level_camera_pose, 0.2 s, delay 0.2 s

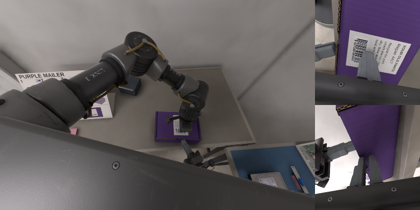R 136 682 172, -37 17 91, -1 98 -19, 8. L 128 660 250, 0 100 2, 3 -2 100, 0. Base. Camera 1551, 0 86 50, 100 0 0
R534671293463517591499598481008 L532665313500600502503498600000 B500500500

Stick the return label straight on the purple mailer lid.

R539669290463518591500598481029 L529660306500600500503500600015
